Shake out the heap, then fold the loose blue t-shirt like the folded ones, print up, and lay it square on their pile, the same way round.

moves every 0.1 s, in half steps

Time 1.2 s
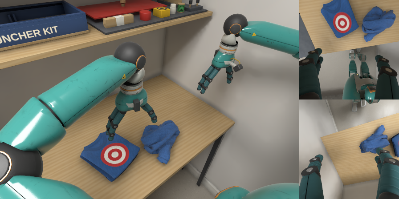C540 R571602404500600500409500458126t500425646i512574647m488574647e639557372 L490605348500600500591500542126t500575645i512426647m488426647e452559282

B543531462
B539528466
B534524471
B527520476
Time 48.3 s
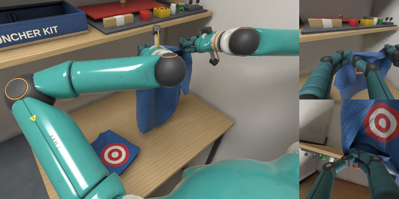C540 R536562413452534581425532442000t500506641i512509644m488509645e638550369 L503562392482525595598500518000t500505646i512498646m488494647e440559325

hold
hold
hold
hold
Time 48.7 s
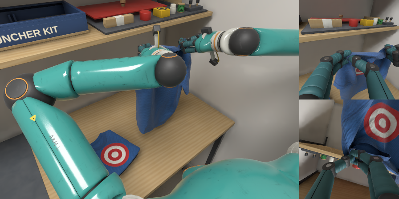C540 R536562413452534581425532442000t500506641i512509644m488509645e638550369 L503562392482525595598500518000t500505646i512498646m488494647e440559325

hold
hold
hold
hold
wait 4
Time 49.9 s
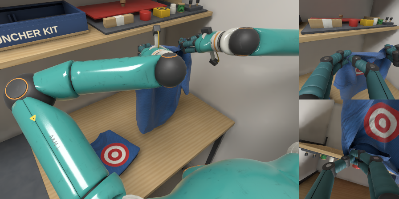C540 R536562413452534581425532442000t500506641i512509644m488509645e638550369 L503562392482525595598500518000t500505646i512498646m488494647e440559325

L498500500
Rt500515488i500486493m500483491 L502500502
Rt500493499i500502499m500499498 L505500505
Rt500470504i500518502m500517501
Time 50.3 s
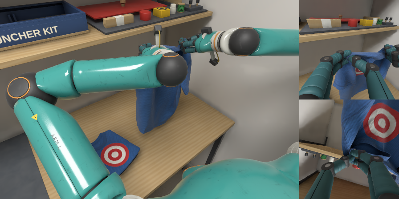C540 R536562413452534581425532442000t500503641i512512645m488509645e638550369 L504562392482525595598500518000t500505646i512498646m488494647e440559325

Rt500465505i500522503m500523502
Rt500463503i500520501m500524501
R502502500t500472500i500515500m500513500
R506506499505496495500t500490500i500505500m500504500 L498502498
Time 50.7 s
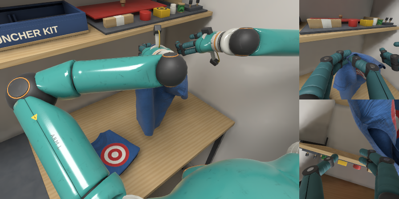C540 R537562414453534581425533443055t500461645i512535647m488532646e638550369 L503562392482525595598500518000t500504646i512498646m488494647e440559325

R512512498510490489500t500502500i500499500 L496500497
R521520497515484484500 L498498498
R525524498519480481500t500505500 L502498498
R527526498522478479500 L506498501
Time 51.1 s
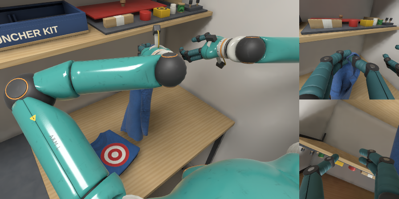C540 R541567413447531579437549439049t500466645i512533647m488532646e645553367 L503562392483524595598500518000t500504646i512497646m488494647e440559325

R525528498522478477500i500499500 L506498501
R523528498520478477500 L504498501
R521528495520478477500 L502498500
R519528495522480479500 L502498500
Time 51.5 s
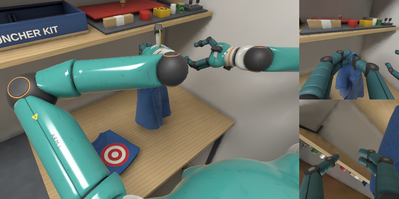C540 R546573412439528574458568440048t500467645i512532647m488532647e654558363 L504562392483524595598500518000t500504646i512498646m488494647e441558325

R515526494522480479500 L502498498
R511528494522478477500 L502498498
R509528493524480479500
R509528493525480482500 L500498500
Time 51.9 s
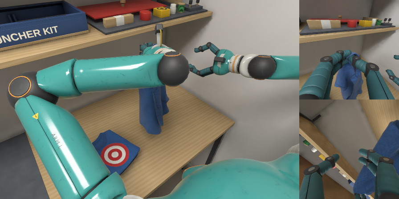C540 R548579411433526569478583448048t500467645i512532647m488532647e660562359 L505561392483525595598500518000t500504646i512498646m488494647e441558326

R507530493525480482500 L500496498
R505530493525482482500 L502496498
R505530493527482482500 L502498498
R505530493527482482500 L502498498
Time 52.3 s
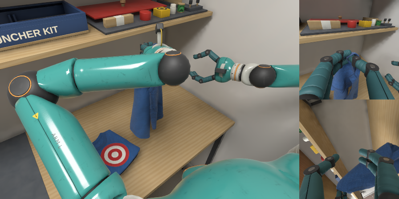C540 R549585409427522564497593464048t500467645i512532647m488532647e664565356 L505561391483525595598500518000t500504646i512497646m488494647e441558326

R505532493527482482500
R505530493527482484500 L503498496
R503530492525482484500
R501528492525482484500 L502498498
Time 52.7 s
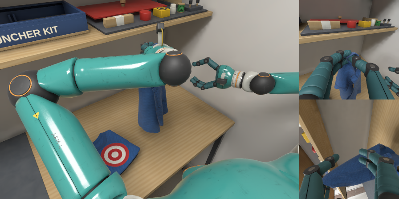C540 R550592407421520558513598484048t500467645i512532647m488532647e667568354 L505561391483524595598500518000t500504646i512498646m488494647e442557326

R501526494525484484500 L500498498
R503524494525484484500 L500496498
R503526494525482484500
R501524496527480484500 L502498498
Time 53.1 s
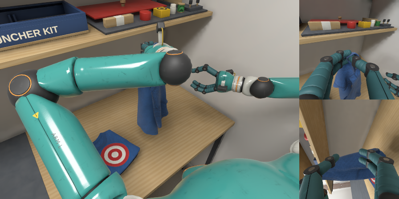C540 R550597406416519551526596506048t500467645i512532647m488532647e669574354 L505560390483524595598500518000t500504646i512498646m488494647e442557326

R499524496527482482500
R499522496527484484500 L502500498
R499522496529484486500 L500498498
R499522496530484489500
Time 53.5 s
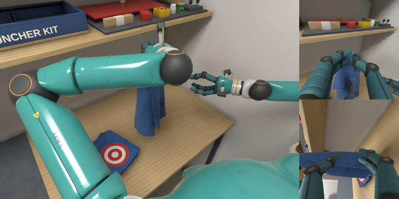C540 R550602405413519545535589529048t500467645i512532647m488532647e670579354 L506560390483524595598500518000t500504646i512498646m488494647e442557326

R499520496532486489500 L502498498
R500498500502500500500 L502500500
hold
hold
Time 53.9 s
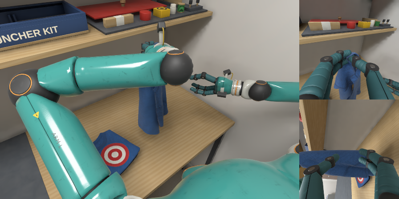C540 R549602405413519545535589530048t500467645i512532647m488532647e670580354 L506560390483524595598500518000t500504646i512498646m488494647e442557326

hold
R502502500
hold
hold
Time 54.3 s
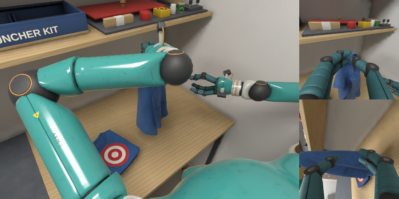C540 R550602405413519545535589529048t500467645i512532647m488532647e670580354 L506560390483524595598500518000t500504646i512498646m488494647e442557326

hold
L502500502
L505500505 B499503500
L511500508 B498506500
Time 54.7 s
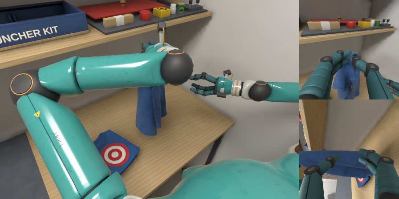C540 R549602405413519545534589529048t500467645i512532647m488532647e670580354 L506560391483525595598500518000t500504646i512498646m488494647e442557326

L513498508 B497508500
L515498510 B496510500
L520500515 B495512500
L523500518 B495514500
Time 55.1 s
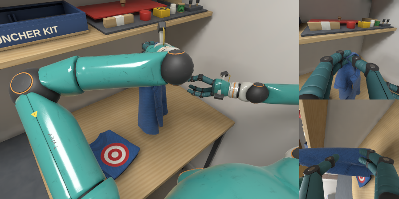C540 R545602401413519545534589529048t500467645i512532647m488532647e666580351 L506560390482525595598500518000t500504646i512498646m488494647e442556326

L522498516 B495514500
L520498515 B495513500
L520500515 B496512500
L520500513 B497510500
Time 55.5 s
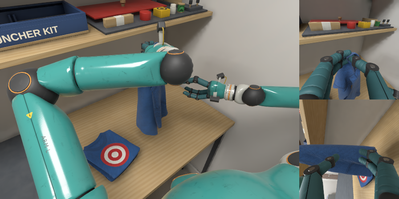C540 R540602397413519545535589529048t500467645i512532647m488532647e661580347 L506560390482524595598500518000t500504646i512498646m488494647e442556326

L514500512 B497508500
L509500509 B498505500
L506500503 B499503500
hold
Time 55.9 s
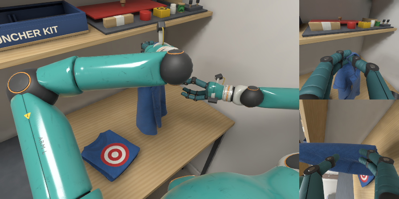C540 R539602396413519545535589529048t500467645i512532647m488532647e659580345 L506560390483525595598500518000t500504646i512498646m488494647e442556325

hold
hold
hold
hold
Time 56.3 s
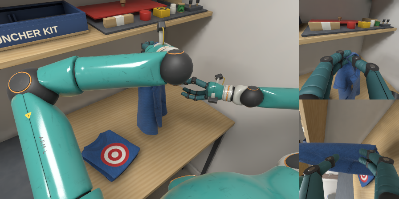C540 R539602396413519545534589529048t500467645i512532647m488532647e659580345 L506560390483525595598500518000t500504646i512498646m488494647e442556326

hold
hold
hold
hold
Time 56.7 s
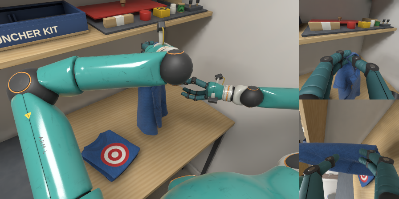C540 R539602396413519545535589529048t500467645i512532647m488532647e659580345 L506560390483525595598500518000t500504646i512498646m488494647e442556326

hold
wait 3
R498500498505500493500 L501500504500498500500
R497500493508498485500 L502500511
R495502491514496478500e493482503 L503500517500496500500
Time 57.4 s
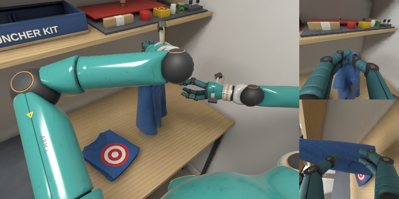C540 R538602395414523545540585534048t500467645i512532647m488532647e659578346 L506560392481525595598500519000t500504646i512498646m488494647e443556326

R494504489519496471500e491484507 L503500521500494500500
R492504487519496469500e488484510 L504500523502492500500
R490504488519494467500 L505500521502492500500e519488505
R488504488521494467500 L503500521500494500500e516480499
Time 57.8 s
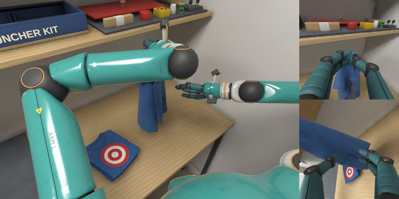C540 R537604393419536546557567547048t500467645i512532647m488532647e656575348 L507560396476524594597500525000t500505646i512498646m488494647e447555328

R488502488521494467500 L503498519500494500500e516484501
R485502490519492469500 L503498519500494500500e515492504
R485504490519490469500 L503500519500496500500
R483504491519490469500 L503500517500496500500
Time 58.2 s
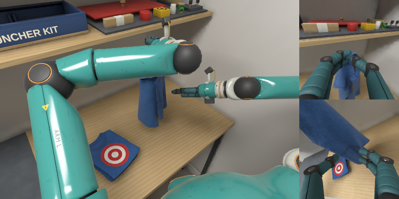C540 R534604391426548548567544559048t500467645i512532647m488532647e651573353 L507560401472524593596500528000t500505646i512498646m488494647e450553328

R481504491519490469500 L503500517500496500500
R481502491519488471500 L503498517500494500500
R480502489519488471500 L502498514
R477504490519490469500 L504500513502496500500
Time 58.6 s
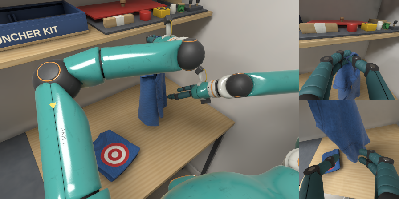C540 R530605388434557550569519570048t500467645i512532647m488532647e644571360 L508560404469524592595500532000t500505646i512498646m488494647e453553330

R477504490519490471500 L502500514502494498500
R481502493516492476500 L502500512
R487502494511494482500 L503500507500498500500
R492502497506496491500
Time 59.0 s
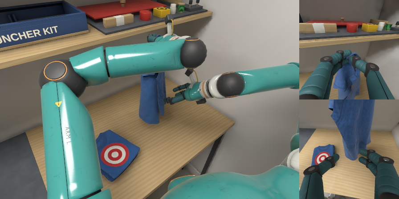C540 R526606387441562552567500574048t500467645i512532647m488532647e635569366 L508560406467524591594500534000t500505646i512498646m488494647e456553331

hold
hold
hold
hold
